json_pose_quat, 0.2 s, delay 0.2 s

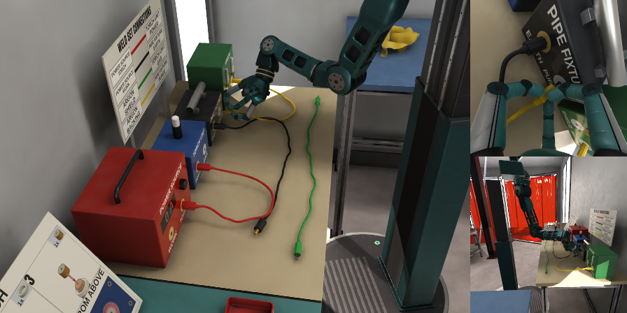R 471 -242 56, 72 -8 -69, 24 -90 35, 11, tips 0 -17 136, 6 3 132, -15 9 137. Base. Camera 543 1099 943, -5 -78 -62, -99 10 -5
{"arm": {"position": [0.471, -0.242, 0.056], "rotation": [0.120, 0.901, 0.182, 0.374], "gripper": 0.011, "thumb": [0.000, -0.017, 0.136], "index": [0.006, 0.003, 0.132], "middle": [-0.015, 0.009, 0.137]}, "base": [0.000, 0.000, 0.000]}

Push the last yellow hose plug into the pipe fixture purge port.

{"arm": {"position": [0.473, -0.245, 0.055], "rotation": [0.120, 0.908, 0.175, 0.361], "gripper": 0.000, "thumb": [0.000, -0.011, 0.133], "index": [0.004, 0.002, 0.131], "middle": [-0.007, 0.005, 0.131]}}
